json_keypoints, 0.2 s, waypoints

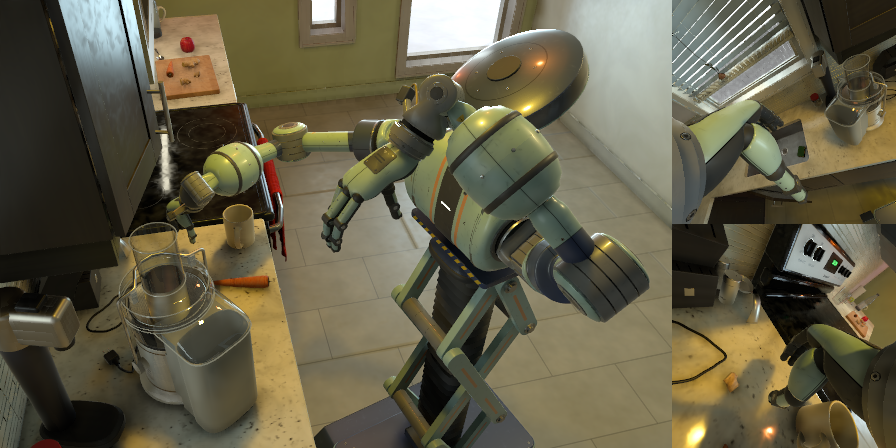R 588 -469 987, -5 1 -100, 29 -96 -2, 52, tips 15 13 124, 21 80 126, 4 80 125, -12 81 122. L 433 179 1448, 0 0 -100, -100 0 0, 96, tips 15 12 123, 21 -106 124, 4 -106 125, -13 -107 122. Camera 793 770 2025, -36 -68 -64, -89 46 1
{"right": {"points": [594.0, -470.4, 1106.7, 577.1, -434.9, 987.7, 598.0, -504.0, 986.1], "thumb": [15.0, 13.2, 124.3], "index": [21.0, 80.5, 125.5], "middle": [4.1, 80.3, 125.3], "ring": [-12.4, 81.2, 121.7]}, "left": {"points": [433.3, 178.3, 1567.6, 375.4, 178.6, 1447.5, 491.4, 178.9, 1447.7], "thumb": [15.0, 12.0, 123.1], "index": [21.1, -105.6, 124.2], "middle": [4.0, -106.2, 125.3], "ring": [-12.5, -106.9, 121.5]}}

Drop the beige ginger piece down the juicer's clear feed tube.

{"right": {"points": [623.8, -451.3, 1066.7, 606.9, -417.4, 947.3, 625.3, -487.2, 946.7], "thumb": [15.1, 12.9, 124.4], "index": [20.9, 80.6, 125.5], "middle": [4.1, 80.5, 125.4], "ring": [-12.4, 81.0, 121.7]}, "left": {"points": [433.0, 178.7, 1567.4, 375.1, 178.9, 1447.4, 491.1, 179.1, 1447.5]}}
